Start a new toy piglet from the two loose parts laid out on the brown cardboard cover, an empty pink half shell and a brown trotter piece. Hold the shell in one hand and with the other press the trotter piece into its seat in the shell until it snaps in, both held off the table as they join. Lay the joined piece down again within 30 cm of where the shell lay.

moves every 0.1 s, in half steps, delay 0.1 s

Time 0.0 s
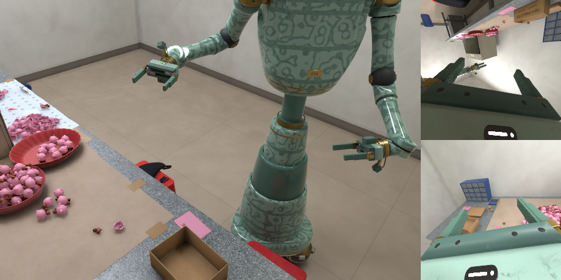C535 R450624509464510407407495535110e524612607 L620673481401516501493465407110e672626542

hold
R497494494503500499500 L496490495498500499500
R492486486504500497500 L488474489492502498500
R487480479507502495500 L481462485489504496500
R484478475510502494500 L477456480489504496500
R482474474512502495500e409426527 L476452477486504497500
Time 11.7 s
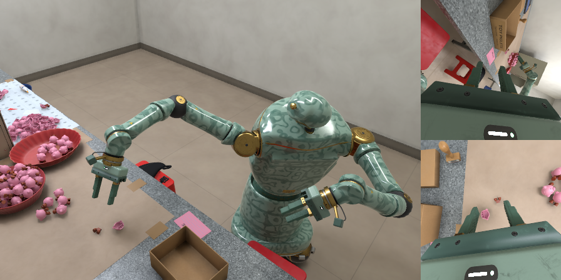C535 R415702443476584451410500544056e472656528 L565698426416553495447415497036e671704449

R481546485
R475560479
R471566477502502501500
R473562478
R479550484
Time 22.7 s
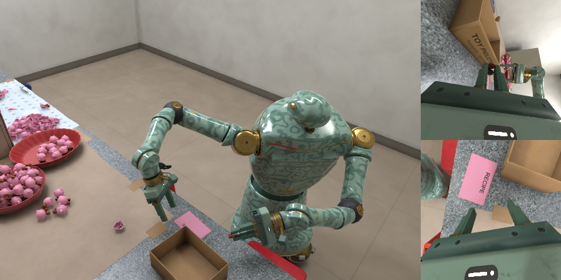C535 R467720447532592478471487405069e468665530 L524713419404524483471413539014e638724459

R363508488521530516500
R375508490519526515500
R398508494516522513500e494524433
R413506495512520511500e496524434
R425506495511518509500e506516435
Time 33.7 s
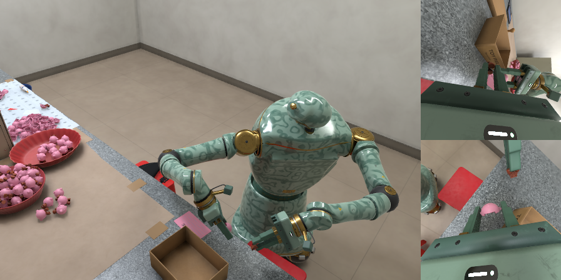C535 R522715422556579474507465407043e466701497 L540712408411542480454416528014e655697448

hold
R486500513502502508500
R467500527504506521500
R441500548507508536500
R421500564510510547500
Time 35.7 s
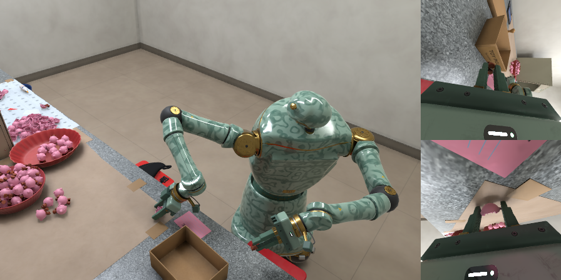C535 R455733459433574502497501400043e468665521 L540712408411542479454416528014e655697448

R502504501500500500527
hold
hold
R498504499
R498502499
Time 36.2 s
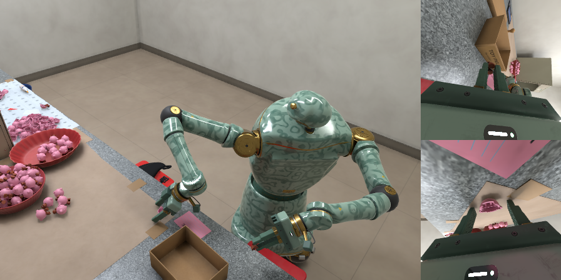C535 R455733460433574502497500400069e468665521 L541712408411542479454416528014e655697448

R498500499501500498500
R499496497500500496500
R501490498499500486500
R502486501498500474500
R505486503499500456500
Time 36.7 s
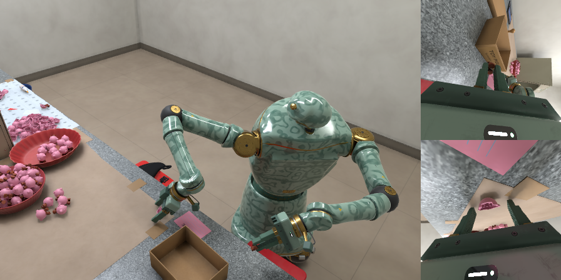C535 R455732459436577502498500400070e468664522 L541712408411542479454416528014e655697448

R508490502499502440500e499514543
R509490500498502430500e496524537
R512488500497500427500e494526519
R512486500495500431500
R512486500496500438500
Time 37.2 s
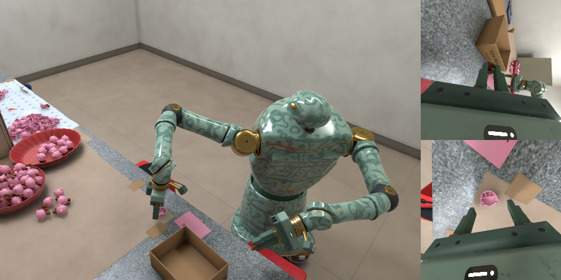C535 R457729459491600501497501400070e467668531 L540712408411542479454416528014e655697448

R509488500498500451500
R504490500498500467500
R502494501500500484500
R502498501
hold
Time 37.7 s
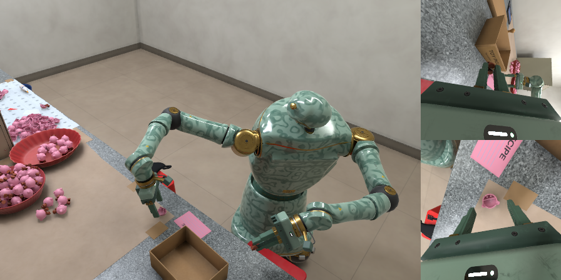C535 R459727459524597499498500400070e466671529 L540712408411542479454416528014e655697448

R502498501500500500500
R501500503
R501504503500500504500
R501510503500500509500
R503516502500500512500
R503520502500500512500
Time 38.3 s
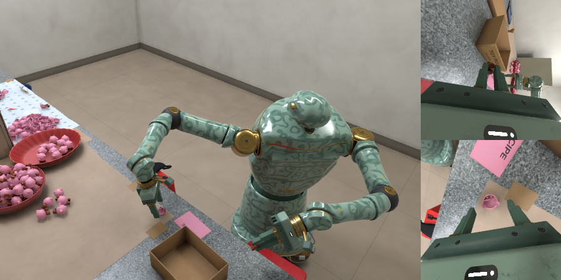C535 R459728459521598499498500400070e466671529 L540712408411542479454416528014e655697448

R503522502500500509500
R503520504499500506500
R501516503
R502510501
hold
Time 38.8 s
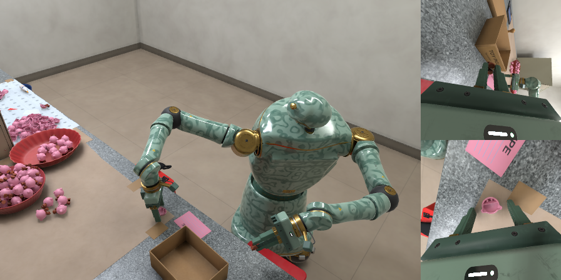C535 R460734460514599499498500400070e466671531 L540712408411542479454416528014e655697448

R500500500502500501500
R499498502502500501460
R499498502500500500460
R501498503500500500460
R502498501500500500460
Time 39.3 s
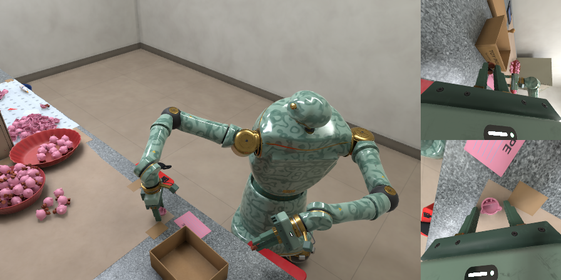C535 R460734460514599500498500400044e466671530 L540712408411542479454416528014e655697448

R500500500500500500490
R500500500500500500490
R502498501500500500490
R502498501
hold
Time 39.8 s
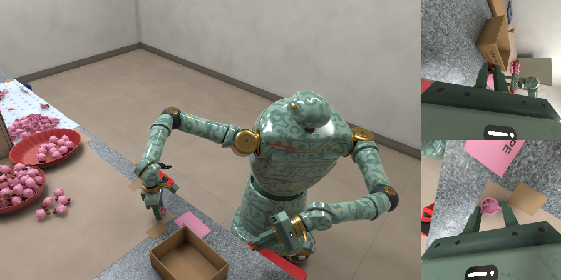C535 R460734459514599500498500400043e466672530 L540712408411542479454416528014e655697448

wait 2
R502490501
R504478500498500499500e500502504
R522468494496498495500
R544462488494496490500
R573460476491494483500
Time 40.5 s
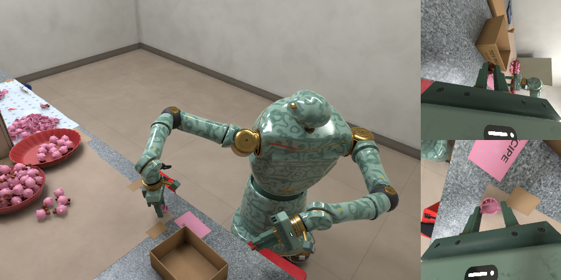C535 R463730458516599498499498400043e466672531 L540712408411542479454416528014e655697448

R595460468487492479500
R608464462484492475500 L498496508
R612468455483492472500e489538475 L493490517502502501500
R612472443483490472500 L482476536503506502500
R607478431483490472500 L469462556504508505500e488474500
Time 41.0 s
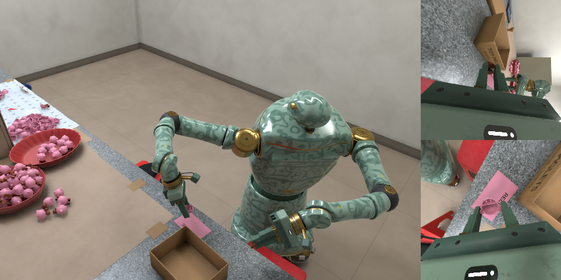C535 R489720449536593488504486401043e465676528 L539711410411541481455415528014e655696448

R602482424482490471500 L459454573504510505500e478466502
R598484419482492471500 L454456579504512505500e470472504
R590486420482492474500 L456474558505512503500
R580486426486492476500 L464496532503508502500
R562490443487494482500 L475510511
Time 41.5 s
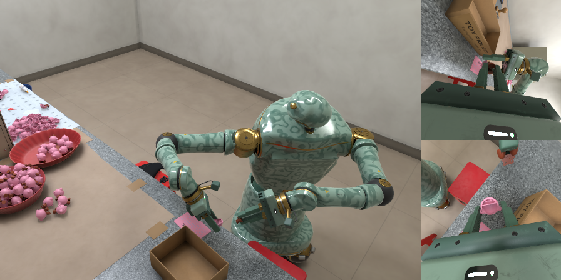C535 R515716429558579480508471405043e463689509 L528702426408539491460413528014e649690449

R542492462491498488500 L487514499
R521494482495500493500 L494508499
hold
hold
hold
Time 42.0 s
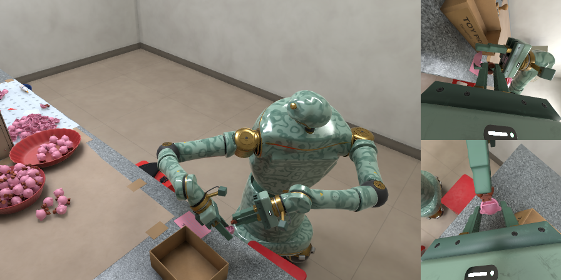C535 R522715422564573478507465406043e465695500 L525704427408539491460413528014e645692449

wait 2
L500502500501500503500
R502498501 L498508499500500504500
L497512496499500506500
L498514495501500507500
L500512496501500507500
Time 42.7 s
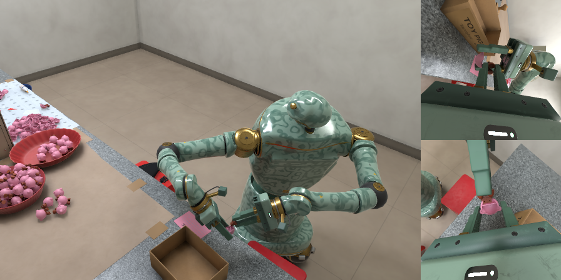C535 R522715422564573478507466406043e465695500 L525706426407537491462412529014e646695449

L501508498
L500504500
hold
hold
hold
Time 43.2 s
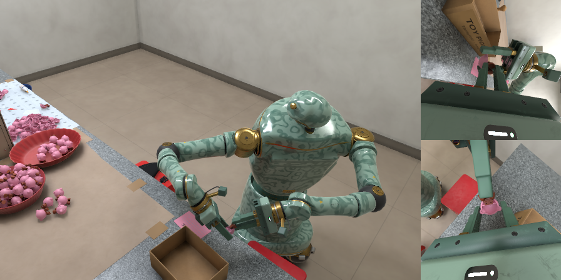C535 R522715422564573478507466406043e465695500 L525708425406533492466410528014e646698449

L502500501500500504500
L503502499499500506500
L504506497500500504500
L504506500501502503500
L504506500
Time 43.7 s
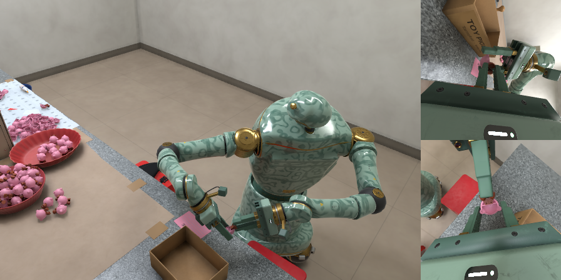C535 R522715422564573478507466406043e465695500 L525709425405530492469409529014e647701449

L505508498500500500500
hold
hold
hold
L500500500
L497498501
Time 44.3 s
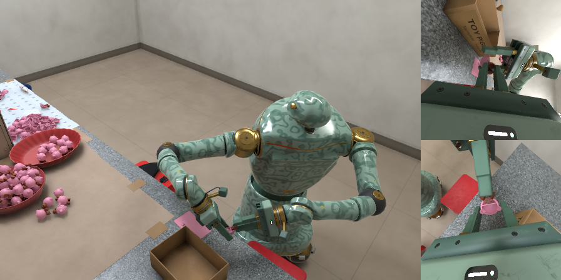C535 R522715422564574478507466406043e465695500 L526709425404529493471409529014e647703450

L495494502
hold
hold
hold
L499498502500500500514
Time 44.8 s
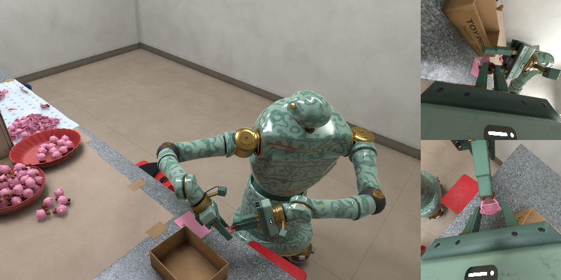C535 R522715422564573478507466406043e465695500 L526709425405530492469409529014e647702449

hold
hold
hold
L506496501
L519492504
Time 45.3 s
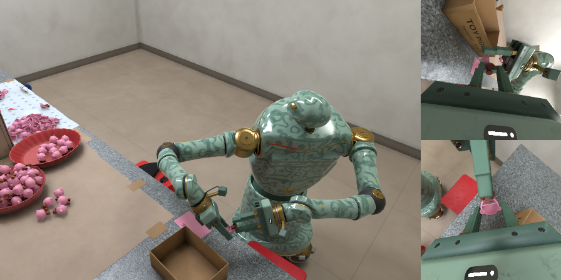C535 R522715422564573478507466406043e465695500 L525709425405530492469409529028e647702450

R498500503499500502500 L541486504
R492500510500500504500 L568478506
R478502522503502511500 L587470507e590478491
R457506540507502520500 L598466509
R430510560509504530500 L589468508
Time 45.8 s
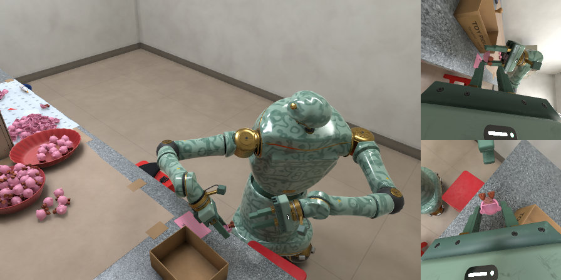C535 R519716425560577478508467406043e464693502 L541704426405530492469409529028e661699448

R411512578511506538500 L569474508
R398514589514508544500 L542484507
R390514590515508547500
R385512583517506548500e509454569
R378512572517506548500
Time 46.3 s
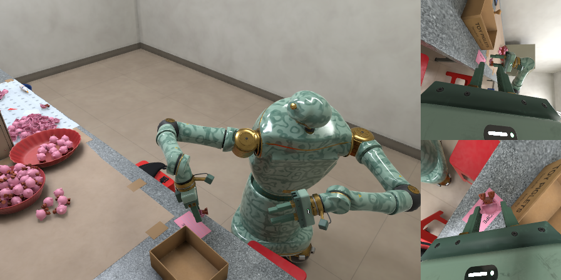C535 R493719445527595484512480403043e464681522 L554699427405530492469409529028e675696449

R373514560515508547500
R372520550515508547500
R380528543513506542500e513470521 L502498501
R397540537510506535500e508486514
R424546526508504527500
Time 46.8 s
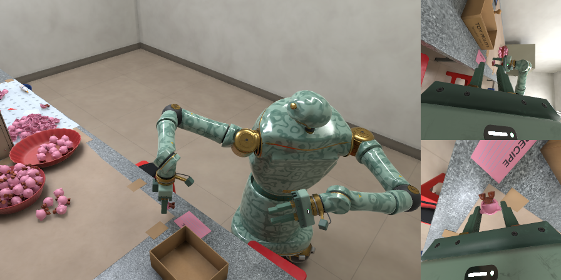C535 R461725459488599495510497401043e467670533 L554699427405530492469409529028e675696449

R452542517505502519500
R475532509
R491518504500500504500
R499508502
hold
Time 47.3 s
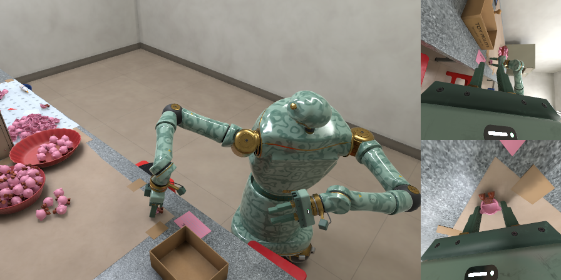C535 R452733461476597498509500400043e468670534 L554699427405530492469409529028e675696449

hold
hold
hold
R500504500501500498527
hold
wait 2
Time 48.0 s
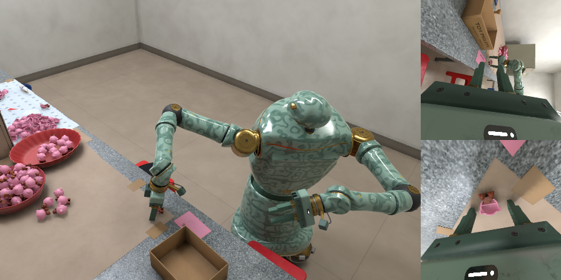C535 R452734461476597499508501400070e467670534 L554699427405530492469409529028e675696449

R502492501
R503480502
R507460504498500503500
R510438506496500507500
R517422511491500511500e516478529
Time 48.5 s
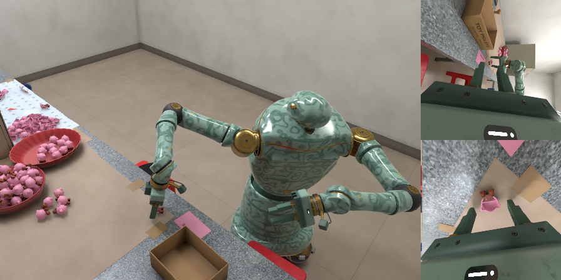C535 R453731462476597499508501400070e468668535 L554699427405530492469409529028e675696449

R525414516487500516500e520478543
R524422518486500517500
R521440516487500516500
R515466510491500511500
R507486504
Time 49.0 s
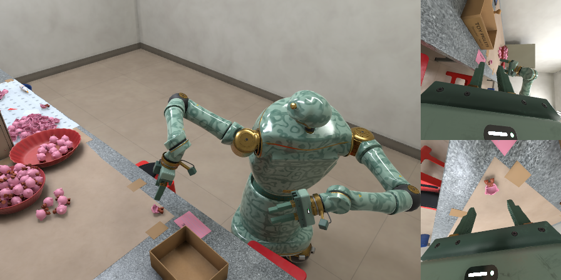C535 R458710465463592488509491401070e473662544 L554699427405530492469409529028e675696449

R502496501
hold
hold
hold
hold
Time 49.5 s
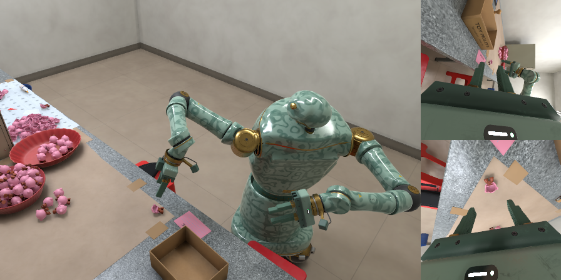C535 R459709466461591487509489401070e474662545 L554699427405530492469409529028e675696449

hold
hold
hold
hold
hold
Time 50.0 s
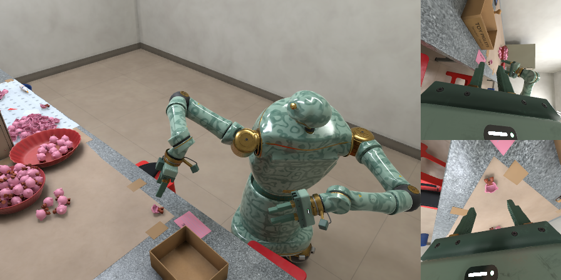C535 R459709466461591487509490401070e474662545 L554699427405530492469409529028e675696449

done
